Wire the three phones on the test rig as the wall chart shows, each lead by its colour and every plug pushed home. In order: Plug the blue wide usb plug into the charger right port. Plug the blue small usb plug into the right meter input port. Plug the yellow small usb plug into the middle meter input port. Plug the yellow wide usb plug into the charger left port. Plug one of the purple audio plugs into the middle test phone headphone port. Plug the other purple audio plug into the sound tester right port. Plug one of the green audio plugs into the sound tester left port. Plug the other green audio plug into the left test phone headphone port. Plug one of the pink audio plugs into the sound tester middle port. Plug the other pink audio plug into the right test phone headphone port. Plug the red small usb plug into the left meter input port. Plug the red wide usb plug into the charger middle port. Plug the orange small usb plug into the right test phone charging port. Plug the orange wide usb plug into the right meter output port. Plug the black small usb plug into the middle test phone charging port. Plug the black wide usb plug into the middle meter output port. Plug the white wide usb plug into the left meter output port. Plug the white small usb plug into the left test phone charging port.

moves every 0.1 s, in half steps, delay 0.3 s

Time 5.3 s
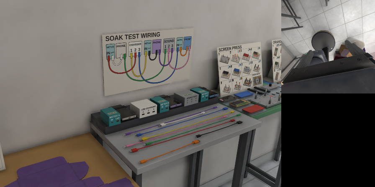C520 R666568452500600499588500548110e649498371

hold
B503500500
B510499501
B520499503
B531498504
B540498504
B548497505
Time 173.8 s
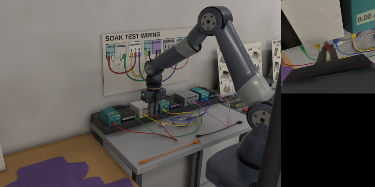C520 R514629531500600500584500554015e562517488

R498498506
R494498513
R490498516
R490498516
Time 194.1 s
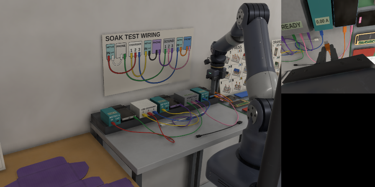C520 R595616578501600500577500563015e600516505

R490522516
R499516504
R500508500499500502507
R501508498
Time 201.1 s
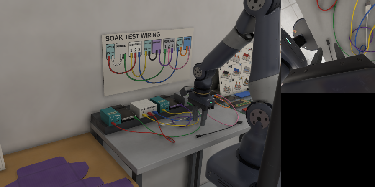C520 R562626507500600500449500586040e593500466

hold
R504506501500502500479
R506518502500504500500
R508534503500508500500
R511546504500512500500
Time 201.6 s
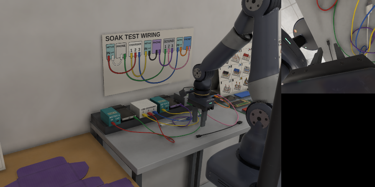C520 R562627507500600500449500586040e592500468

R511548504502510501500
R508542503502508501500
R504534501
R502528501
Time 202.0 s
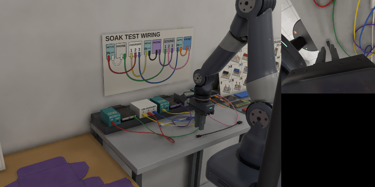C520 R563634507501600499454501589019e588502474

R500518500
R500508500
hold
R503502499500500500481
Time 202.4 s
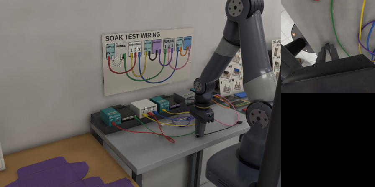C520 R564642508500600500457500590019e583506481

hold
hold
hold
hold
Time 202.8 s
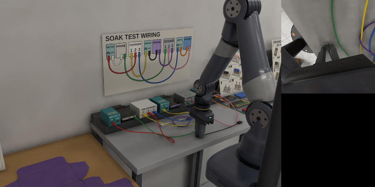C520 R564643508500600500457500590017e582506482

hold
R504492506500502500500
R509476510500506500500
R519450513500510500500
R526428515500514500500
R531414519500516500500
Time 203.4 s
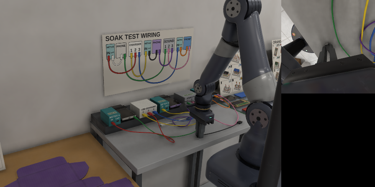C520 R564643508500600500458500591011e583506482

R534406524500518500500
R535404527500520500500
R538406526500520500500
R543410530498522499500
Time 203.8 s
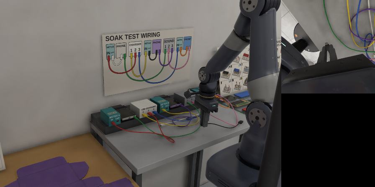C520 R569628511500600500467500594011e593501470

R549416536499524497500
R559428544501526498500
R567438551500528500500
R574448555500530500500
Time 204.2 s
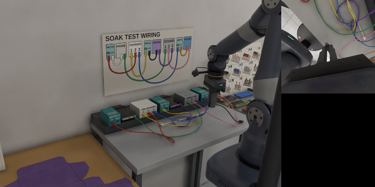C520 R578608517499600500482500598011e603498455

R577454558499530497500
R569458564499530497500
R546466564501530498500
R490484554501524498500
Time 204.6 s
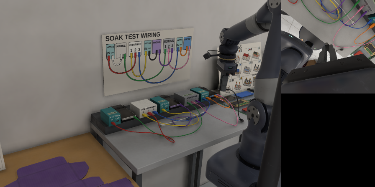C520 R592593527499600500503500600011e605498453

R434504539501516498500
R407518529500510500500
R407524525501510503500
R409534524501516503500
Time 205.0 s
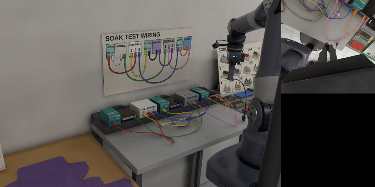C520 R600586540500600500524500597011e604498461

R416544522499522502500
R424556518499526502500
R429564516502530501500
R436568514502532501500
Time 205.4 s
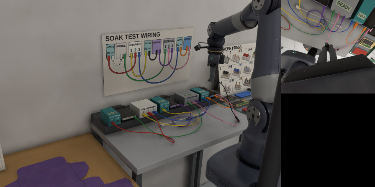C520 R580591546501600500534500594011e599500471

R440570513499534502500
R451562513499532502500
R461554510502528501500
R470548507502526501500
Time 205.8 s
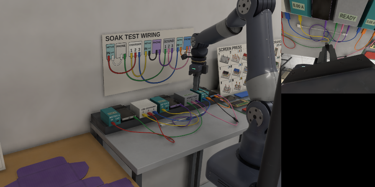C520 R564605550501600500553499585011e591505482

R475546504499524502500
R477544505499524502500
R479542505500524500500
R484536503500520500500
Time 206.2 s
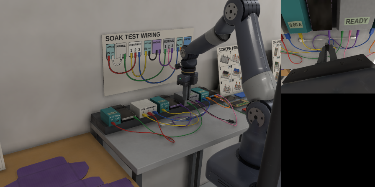C520 R555618553501600500571499570011e584510491

R491524501500514500500
R496512501
R498506499502502501500
hold
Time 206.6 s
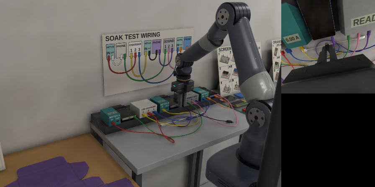C520 R550627554500600499582500557011e580514497

hold
hold
hold
hold
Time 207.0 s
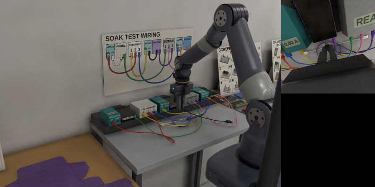C520 R549629554500600500584500554011e579515498

R498498506
R494498511498502499500
R491500514
R490500516
R491498514
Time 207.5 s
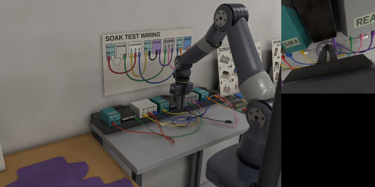C520 R549629555500600500584500555011e579516498

R490498516
hold
hold
R497498508
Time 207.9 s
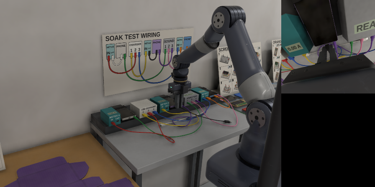C520 R547629557501600498584500554011e577518500

R499498504
R500498500
R503498499
hold
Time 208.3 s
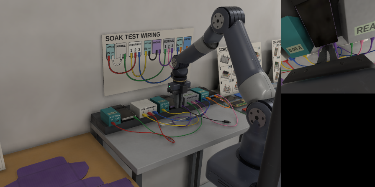C520 R547629557501600498584500554011e577518501

R503498499
hold
hold
hold
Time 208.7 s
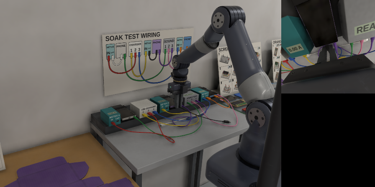C520 R547629557501600499584500554011e578517500

R503498499502500501515
R503498499502500501505
hold
R503488499
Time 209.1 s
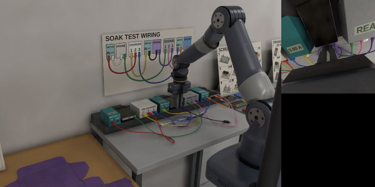C520 R547629557500600500584500554012e578517500

R506474496500502500524
R516456491500512500500
R530446487500526500500
R548460485498546499500
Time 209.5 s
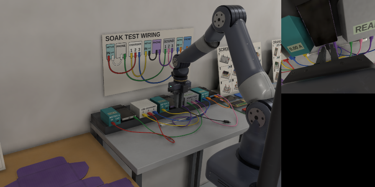C520 R547627557500600500584500554016e578517499

R563482484498560499500
R567494485500566500500
R569496484500568500500
R567498485500568500500
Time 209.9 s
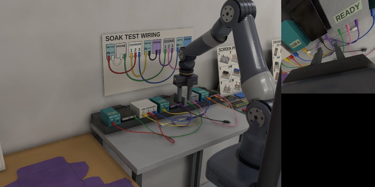C520 R555619554500600500595500530040e583511493

R567498485500568500500
R567498483500568500500
R567498483500568500500
R567498485500568500500
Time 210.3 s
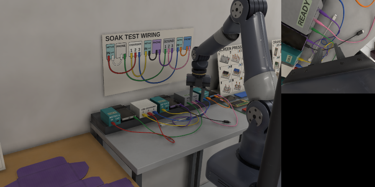C520 R570618551500600500598500479040e590508489

R567498485500568500500
R567498483499566497500
R567498485499566497500
R565502484500566500500
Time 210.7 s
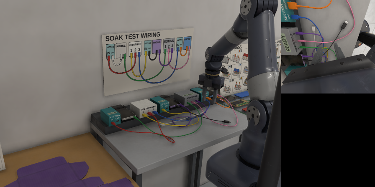C520 R584618547499600500574501433040e597505485

R565510484500566500500
R555524487500556500500
R542536489500544500500
R523534495501524498500
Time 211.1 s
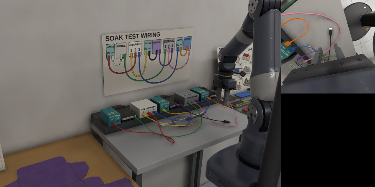C520 R598618544499600500532500405040e602503482

R510526497501508498500
R503514499
R500506500500500500500
R500502500
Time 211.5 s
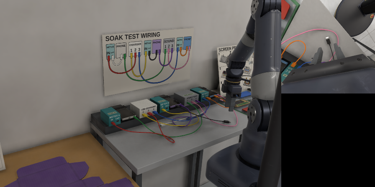C520 R606625542500600500505500400040e605504485

hold
hold
R498508499500498500482
R496518499
R494534498500494500500
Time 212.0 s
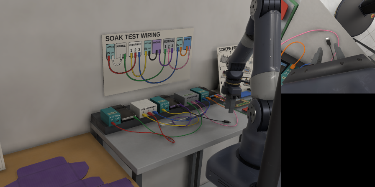C520 R606627542500600500505500400040e605505486

R492546497500492500500
R492548497500494500500
R496542499500496500500
R498534499
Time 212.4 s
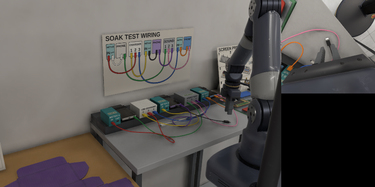C520 R605631542500600500507500400022e605507490

R500528500
R501518498
R501508498500500500478
hold
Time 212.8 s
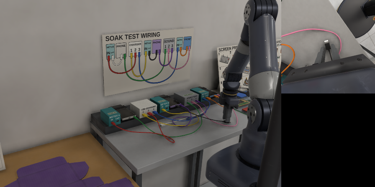C520 R604641542500600499511500401022e604511497

hold
hold
R501500498500498500500
R498490499500496500500
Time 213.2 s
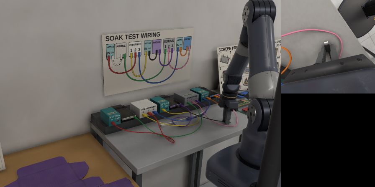C520 R604643542500600500511500401016e604512500

R493474502500490500500
R485448506500478500500
R476428509500466500500
R469430510500450500500
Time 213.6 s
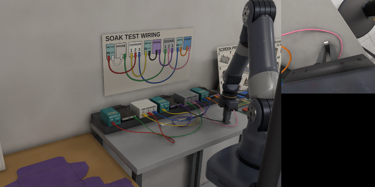C520 R604642542500600500512500401015e604512499

R464442511500436500500
R463458510500430500500
R463472510500430500500
R463482510499430502500
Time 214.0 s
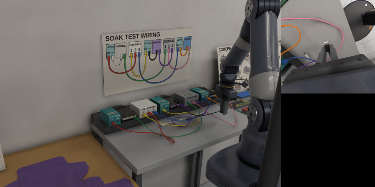C520 R599629544500600500537500407015e602506489

R465488509499430502500
R463492508500430500500
R461496508500430500500
R456496504500430500500
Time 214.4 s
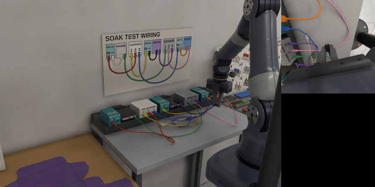C520 R591622546500600500579500439015e599505486

R451498502502430501500
R438498496501430503500
R424500488499432502500
R413504476500446500500
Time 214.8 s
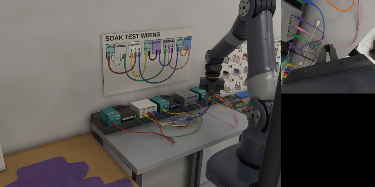C520 R582621548501600499599499489015e596506487

R405506467500458500500
R405506463499472502500
R407508464499480502500
R421514479501488503500
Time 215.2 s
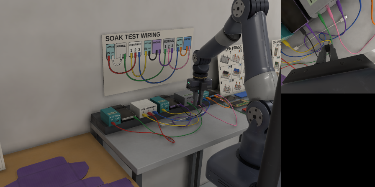C520 R566621545501600500593500537015e589507487

R437518497503492503500
R454522516505496504500
R469522529505498504500
R479520529505500504500
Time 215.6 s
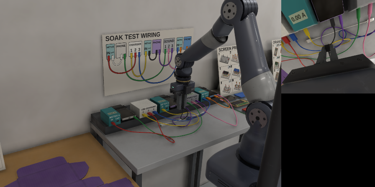C520 R546624539500600500585500552015e580509487

R488514521505500504500
R494506511
R499502504
hold
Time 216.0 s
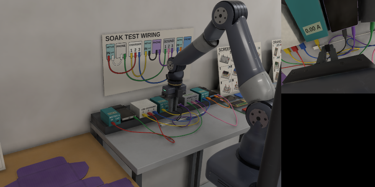C520 R538629544498600504584500554015e575513491

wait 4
R503498499
hold
hold
R498500506
R494500513
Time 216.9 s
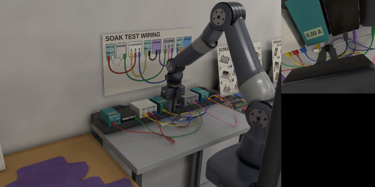C520 R537630546497600505584500554015e574514492

R490500516
R490498516
R491498514
R492500518
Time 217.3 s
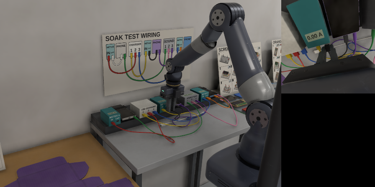C520 R536630548497600505584500554015e574515493

R493500514
hold
R498498506
R499500502
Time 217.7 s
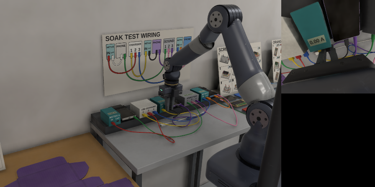C520 R534630550498600504584500554015e573516495

R502500501
R503500497
hold
hold
R503498497500500500515
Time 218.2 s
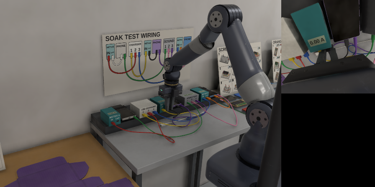C520 R534630550497600505584500554015e573516495

R503498497500500500505
R503498499
hold
hold
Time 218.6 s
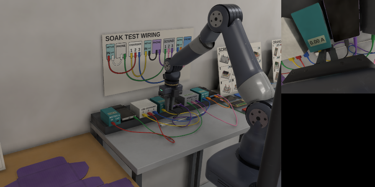C520 R534630549497600505584500554018e573516495

R503486499
R502472494500496500520
R500456487500480500500
R496450480499460497500
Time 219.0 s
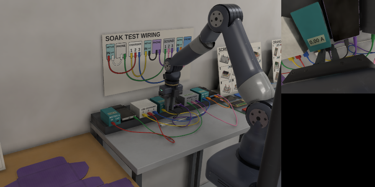C520 R534630549497600505584500554020e573516495

R491462476499442497500
R488480475499432497500
R486490474499428496500
R485494476499428496500
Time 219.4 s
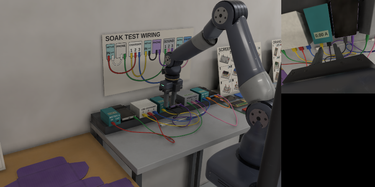C520 R534621547497600504575499567040e576512490

R485498476499428497500
R485502476499428497500
R486504474501428498500
R487510476501430498500
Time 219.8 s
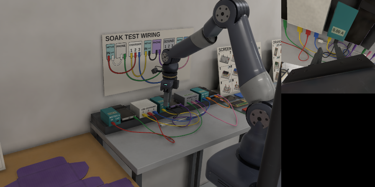C520 R531618542498600502530499595040e575511487

R487518476499432497500
R488526479499442497500
R494528487500462500500
R499526496500482500500
